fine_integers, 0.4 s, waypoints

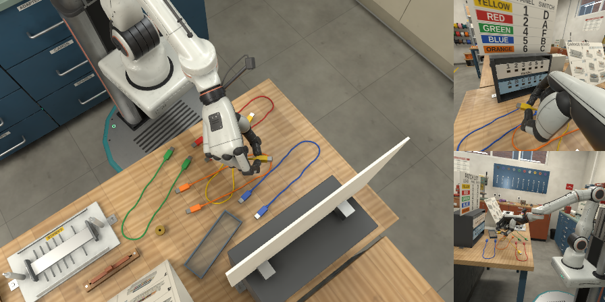R 623 -52 90, 55 22 -80, 59 -78 20, 1, tips 25 50 154, 26 80 156, 9 64 89, -15 62 79, -31 60 72. Base. Camera 838 -335 955, -31 26 -91, 71 70 -4
62335,-5235,8965,-27873,-10380,-9820,77,2465,5008,15381,2599,7990,15622,909,6439,8909,-1484,6156,7915,-3146,5975,7193,0,0,0

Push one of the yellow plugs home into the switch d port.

65089,-9113,9105,-30273,-3702,-9465,0,2756,6876,14486,2979,6214,14557,910,6439,8923,-1512,6192,7851,-3139,5960,7229,4,3,-3
